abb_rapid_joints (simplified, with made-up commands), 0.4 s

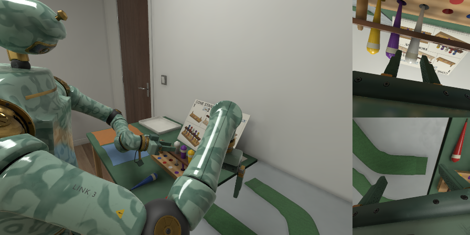R joints 66 29 -41 88 164 164 111, 539 -228 172, -2 0 -100, -56 83 2, 110. L joints 59 30 -89 120 17 -112 127, 517 94 136, 95 4 -32, -5 100 -1, 40. Torso joints 315. Base. Camera 264 -565 520, 37 87 -32, 92 -38 2
T_ROB_R: MoveAbsJ [65.8,28.5,-40.6,87.8,163.7,163.8,110.5], v10, fine, tool0;
T_ROB_R: g_MoveTo 110.0;
T_ROB_L: MoveAbsJ [59.2,30.0,-88.6,119.8,17.1,-112.2,127.3], v10, fine, tool0;
T_ROB_L: g_MoveTo 40.2;
Set_torso [315.2];
Set_base [0.0,0.0,0.0];

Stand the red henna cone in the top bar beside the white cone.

T_ROB_L: MoveAbsJ [54.0,21.9,-77.7,119.7,36.9,-123.7,125.9], v150, fine, tool0;
T_ROB_L: g_MoveTo 43.2;
Set_base [0.0,0.1,0.0];
